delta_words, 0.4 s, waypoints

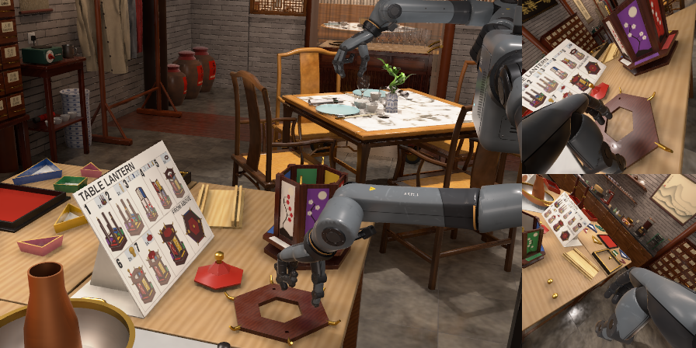R 299 310 1877, 1 100 0, -100 1 -9, 41, tips 17 18 123, 26 75 125, 6 75 124, -13 41 67. L 101 622 1049, 0 100 0, 62 0 -79, 66, tips 17 -5 123, 27 -88 125, 6 -88 124, -13 -40 67. Base. Camera 712, 1 33 94, 100 -3 0

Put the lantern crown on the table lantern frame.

R right 0 tipaway 0t500500500i500500500m500499500r500500499 L right 4 down 76 near 3 tipaway 0 close 1t500500500i500500500m500500500r500500500 B500500500
